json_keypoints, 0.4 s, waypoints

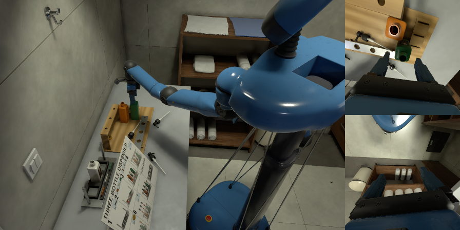R 250 -231 864, 24 -2 -97, 45 89 9, 94. L 730 270 997, 0 0 -100, 75 -66 0, 68. Base. Camera -352 888 1979, 56 -49 -67, -64 -77 2
{"right": {"points": [221.7, -228.2, 980.7, 224.8, -281.2, 858.9, 276.0, -179.9, 869.5]}, "left": {"points": [730.2, 270.4, 1117.4, 762.9, 240.8, 997.4, 697.0, 299.2, 997.3]}, "base": [0.0, 0.0, 0.000]}

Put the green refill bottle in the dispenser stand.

{"right": {"points": [221.7, -228.2, 980.4, 224.8, -281.2, 858.6, 276.0, -179.9, 869.2]}, "left": {"points": [729.8, 270.0, 1057.2, 763.0, 240.8, 937.2, 697.0, 299.2, 937.1]}}
